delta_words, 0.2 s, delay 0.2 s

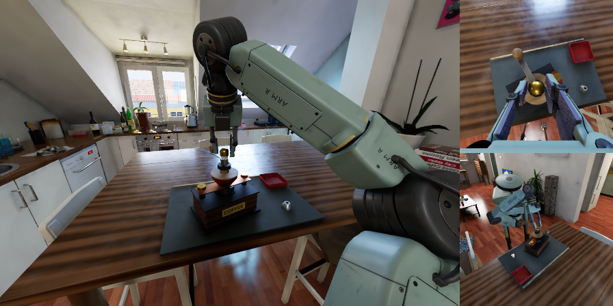R -17 127 419, -1 87 48, 100 -1 2, 33. Base. Head 13 19. Camera 352, 0 32 95, 100 0 0

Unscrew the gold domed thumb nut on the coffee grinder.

R right 2 away 1 ccw 39 close 14 B500500500
